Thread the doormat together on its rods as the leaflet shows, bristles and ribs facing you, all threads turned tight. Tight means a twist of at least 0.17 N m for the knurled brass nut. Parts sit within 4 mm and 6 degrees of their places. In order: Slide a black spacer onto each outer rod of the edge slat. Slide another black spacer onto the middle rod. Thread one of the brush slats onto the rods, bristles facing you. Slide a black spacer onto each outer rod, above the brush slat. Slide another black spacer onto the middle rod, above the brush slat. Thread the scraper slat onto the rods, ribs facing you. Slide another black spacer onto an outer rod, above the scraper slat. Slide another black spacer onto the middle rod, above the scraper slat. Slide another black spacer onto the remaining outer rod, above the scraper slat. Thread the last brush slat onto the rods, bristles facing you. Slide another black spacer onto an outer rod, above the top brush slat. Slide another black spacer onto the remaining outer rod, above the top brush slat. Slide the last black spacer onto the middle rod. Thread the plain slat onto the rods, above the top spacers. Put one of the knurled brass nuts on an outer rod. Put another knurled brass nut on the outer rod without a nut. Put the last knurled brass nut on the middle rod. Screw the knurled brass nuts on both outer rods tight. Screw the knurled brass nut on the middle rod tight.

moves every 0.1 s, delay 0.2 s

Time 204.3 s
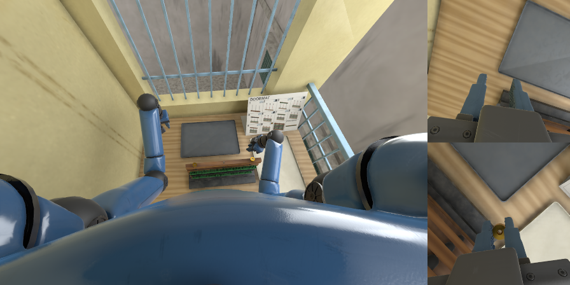C563 R549706344467593516544500590019e552653257 L430670359496599513595500533036e440644280

R455480522500495500500 L496497519498483499500
R455480522500496500500 L497497518498483498500
R455479522500496501500 L497497518498482498500
R455480522500495501500 L497497518498482498500
R456480523500495501500 L497497518498482498500
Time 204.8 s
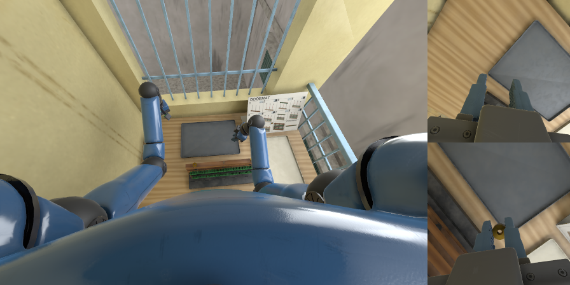C563 R525695356466593514537500593019e549651271 L428669369495600506578500563036e439637292

R456480523501496501500 L497497518498482498500
R455480522501496500500 L497496519499483497500
R455481522500496500500 L498497517499485497500
R456480522500496500500 L498497513499487498500
R456480522500495501500 L498498509500491499500
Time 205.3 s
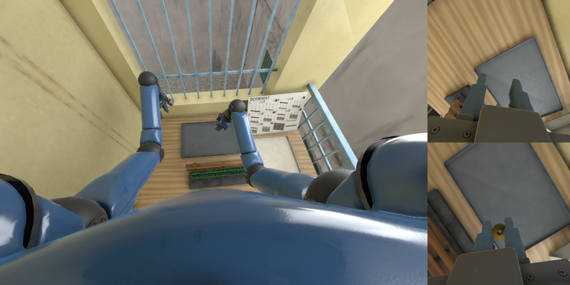C564 R500684369465593511529500596019e540644289 L427667380498600501553500585036e436628303

R456480522500495501500 L499499506500494499500
R456480522500496500500 L500499503
R457480521501496500500
R462482519501496500500
R469486515500497500500
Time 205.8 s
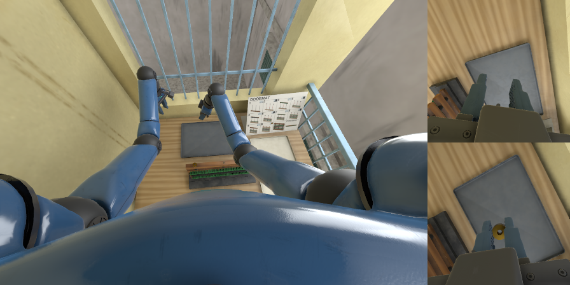C563 R476674381464593507521500598019e527631306 L426667384500600500541500591036e436625306

R477489511500498501500
R485492507
R493496504501499500500
hold
hold
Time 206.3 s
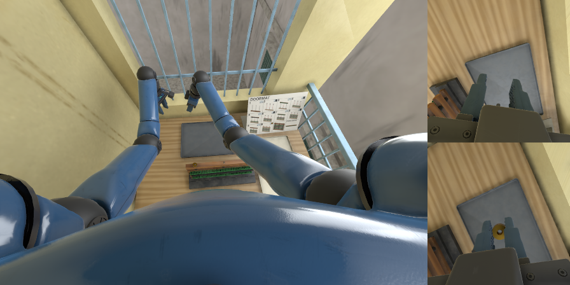C564 R462668388463593506516500599019e520621314 L426667384500600500541500591036e436625306

hold
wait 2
B495498500
B487494500
B478489500
B469484500
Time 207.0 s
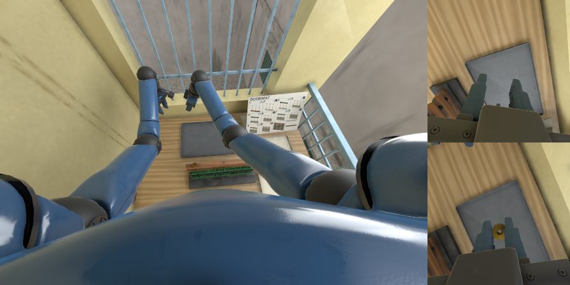C564 R462668388464593506516500599019e521621311 L427668383501600499542500591036e437625304

B460480500
B454478500
B449475499
B445473499
B442472500
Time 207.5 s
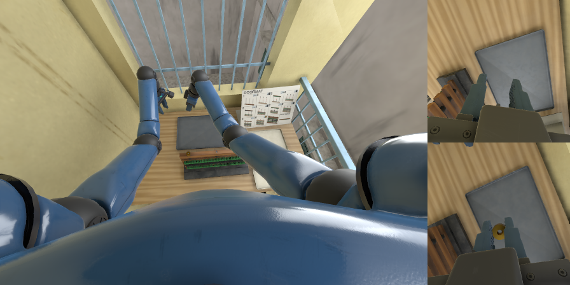C563 R462668388464593506516500599019e521621311 L426667384500600500542500591036e437625304

B440471500
B440471500
B443472500
B446473499
B450475499
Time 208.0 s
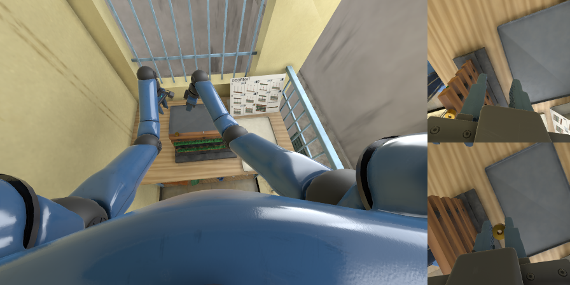C563 R462668388464593506516500599019e521621311 L426667384500600500542500591036e438625304

B455478500
B463482500
B471486500
B480490500
B489495500
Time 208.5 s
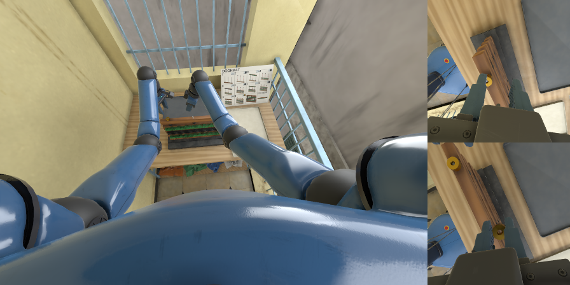C563 R462667388463593506516499599019e520621313 L426667384500600500542500591036e436625306

hold
hold
hold
hold
hold
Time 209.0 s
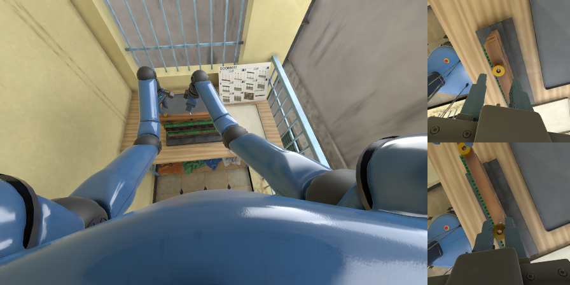C563 R462668388464593506516499599019e520621314 L426667384500600500542500591036e436625307

hold
R501506496
R499514496
R498516498
R499513499
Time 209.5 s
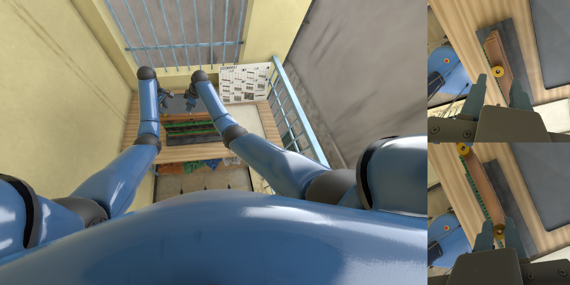C563 R462670388464593506516500599019e519622313 L426667384500600500542500591036e435625307

R500507499
hold
R501501499
R501505499
R500508500
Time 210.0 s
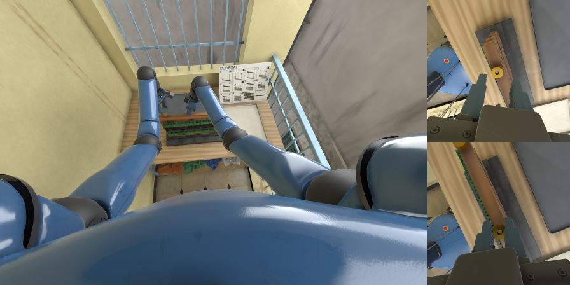C564 R462674387464593506516500599019e520622312 L426667384500600500542500591036e436625306

R500508501
R500509499
R500509499499500499500
hold
hold
